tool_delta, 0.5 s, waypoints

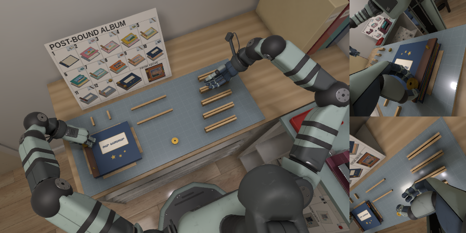R 125 764 441, -87 28 -40, 19 95 26, 17, tips 13 24 104, 17 54 105, 3 54 105, -11 55 102. L -336 891 239, 0 100 -1, -100 0 6, 22, tips 13 -23 104, 20 -58 105, 5 -58 106, -8 -36 47. Base. Camera 952, 1 93 37, 100 -1 0

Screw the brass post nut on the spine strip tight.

R500500500t500500500i501501500m500500500r500500500 L501500500500500375505t500503500i499498500m500497500r500501505 B500500500
